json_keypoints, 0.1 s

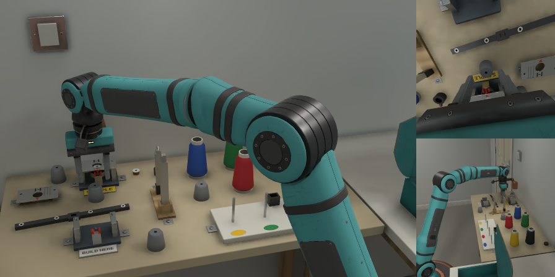R 849 247 70, 0 0 -100, 31 95 0, 54. Camera -184 581 734, 74 -48 -47, -54 -84 1
{"arm": {"points": [849.5, 246.7, 190.5, 837.7, 211.4, 70.6, 860.5, 281.7, 70.4]}}

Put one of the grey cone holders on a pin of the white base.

{"arm": {"points": [849.6, 246.4, 186.1, 837.8, 211.1, 66.2, 860.6, 281.4, 66.0]}}
